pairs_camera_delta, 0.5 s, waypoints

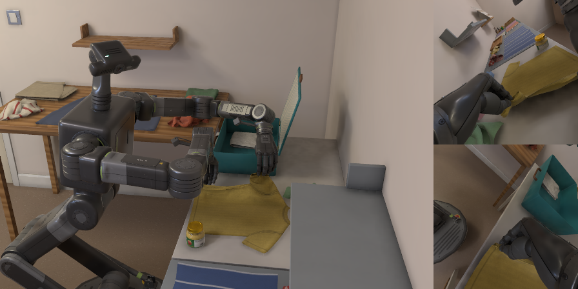R -55 146 1739, -4 98 18, 14 -17 98, 0, tips 15 41 125, 21 52 126, 4 48 126, -13 47 122, -28 49 109. L 161 100 1715, -3 97 24, -5 -24 97, 0, tips 14 -42 124, 22 -51 126, 3 -50 126, -12 -47 122, -28 -48 109. Base. Camera 951, 0 -90 -44

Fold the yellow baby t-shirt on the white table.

R: position x=+2 y=+7 z=+20 rotation rx=-4.0 ry=-0.2 rz=+0.4 thumb thumb_x=+6 thumb_y=+41 thumb_z=-24 index index_x=-2 index_y=-25 index_z=-12 middle middle_x=+2 middle_y=-12 middle_z=-7 ring ring_x=+0 ring_y=+0 ring_z=+0 little little_x=+0 little_y=+0 little_z=+0 | L: position x=+7 y=+16 z=+52 rotation rx=-2.4 ry=-6.8 rz=-1.4 grip=+1 thumb thumb_x=+7 thumb_y=-39 thumb_z=-24 index index_x=-4 index_y=+25 index_z=-13 middle middle_x=+2 middle_y=+13 middle_z=-8 ring ring_x=+0 ring_y=+0 ring_z=+0 little little_x=+0 little_y=-1 little_z=+0 | base forward=+0 left=+0 turn_left=+0.0
